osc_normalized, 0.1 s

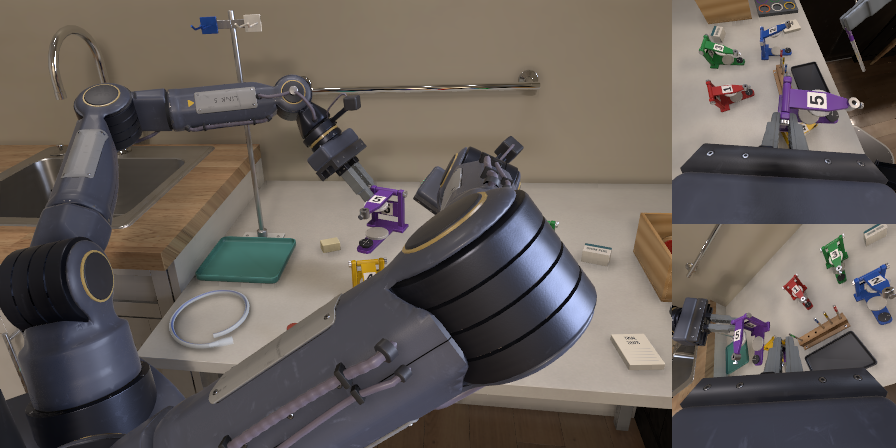R 594 69 230, 37 72 -59, 50 -69 -53, 5. L 581 264 202, 37 -55 -75, -84 -55 -1, 11. Camera 111 -533 615, 40 80 -45, 88 -47 -7

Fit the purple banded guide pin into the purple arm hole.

[-0.044, 0.030, 0.052, 0.049, -0.070, 0.088, 1.00, -0.038, -0.033, 0.015, 0.003, -0.002, -0.086, 1.00]
